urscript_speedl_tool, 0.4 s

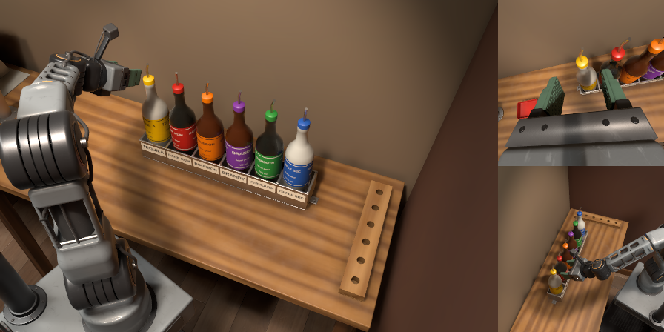R -296 668 873, 37 55 75, 90 0 -44, 60. Camera 1844, 0 76 66, 100 -1 0

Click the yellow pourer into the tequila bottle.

speedl(in_tool([-0.016, 0.001, -0.105, 0.00, 0.00, 0.00]), a=5)
rq_move(93)
